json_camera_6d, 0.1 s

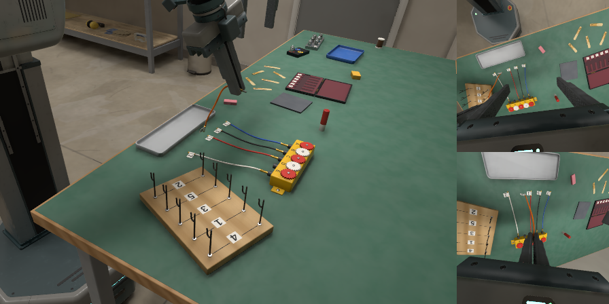R 18 -140 732, 30 67 68, 59 -69 42, 4. L 67 -314 852, -7 82 57, 60 -42 68, 128. Camera 1344, 7 -82 -57
{"right": {"position": [0.018, -0.140, 0.732], "rotation": [-0.749, -0.278, 0.601, 0.592, -0.688, 0.420], "gripper": 0.004}, "left": {"position": [0.067, -0.314, 0.852], "rotation": [-0.800, -0.388, 0.457, 0.595, -0.421, 0.685], "gripper": 0.128}}

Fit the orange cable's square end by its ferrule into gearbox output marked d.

{"right": {"position": [0.023, -0.119, 0.766], "rotation": [-0.841, -0.197, 0.503, 0.466, -0.737, 0.490], "gripper": 0.000}, "left": {"position": [0.067, -0.314, 0.852], "rotation": [-0.800, -0.387, 0.458, 0.595, -0.421, 0.684], "gripper": 0.128}}
